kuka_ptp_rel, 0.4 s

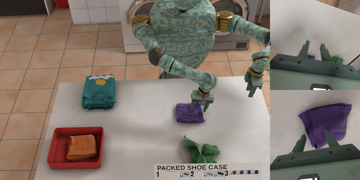R joints 107 -12 -105 56 -118 107 31, 552 58 35, 0 -18 -98, 2 -98 18, 62. L joints 108 50 -78 86 141 -128 -6, 571 305 174, 0 -9 -100, 100 2 0, 37. Torso joints 208. Base. Camera 1810 -148 1455, -71 -7 -71, -2 100 -8

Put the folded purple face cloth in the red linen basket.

R: PTP_REL {A1 -1.71, A2 -0.10, A3 -0.57, A4 -0.53, A5 -0.41, A6 -1.34, A7 0.51}
R: GRIP(56.9)
